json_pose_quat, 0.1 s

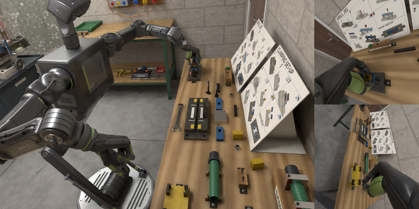R 454 -451 200, 35 -20 -92, 40 91 -4, 0, tips 14 37 123, 19 48 125, 6 44 68, -10 41 60, -22 40 55. L 444 461 98, 0 0 -100, -77 -64 0, 23, tips 17 -29 124, 24 -66 125, 6 -68 125, -10 -40 65, -21 -39 58. Base. Camera 748 -837 703, -34 77 -54, 94 33 -12
{"right": {"position": [0.454, -0.451, 0.200], "rotation": [0.197, 0.198, 0.958, -0.061], "gripper": 0.000, "thumb": [0.014, 0.037, 0.123], "index": [0.019, 0.048, 0.125], "middle": [0.006, 0.044, 0.068], "ring": [-0.010, 0.041, 0.060], "little": [-0.022, 0.040, 0.055]}, "left": {"position": [0.444, 0.461, 0.098], "rotation": [0.001, 0.906, -0.423, -0.002], "gripper": 0.023, "thumb": [0.017, -0.029, 0.124], "index": [0.024, -0.066, 0.125], "middle": [0.006, -0.068, 0.125], "ring": [-0.010, -0.040, 0.065], "little": [-0.021, -0.039, 0.058]}, "base": [0.000, 0.000, 0.000]}

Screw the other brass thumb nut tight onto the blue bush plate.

{"right": {"position": [0.452, -0.450, 0.202], "rotation": [0.197, 0.198, 0.958, -0.062], "thumb": [0.015, 0.040, 0.122], "index": [0.019, 0.051, 0.125], "ring": [-0.010, 0.042, 0.061], "little": [-0.021, 0.040, 0.055]}, "left": {"position": [0.442, 0.463, 0.098], "rotation": [0.003, 0.799, -0.602, 0.000], "gripper": 0.007, "thumb": [0.017, -0.050, 0.117], "index": [0.023, -0.057, 0.122], "middle": [0.006, -0.058, 0.121], "ring": [-0.010, -0.040, 0.062], "little": [-0.021, -0.040, 0.056]}}
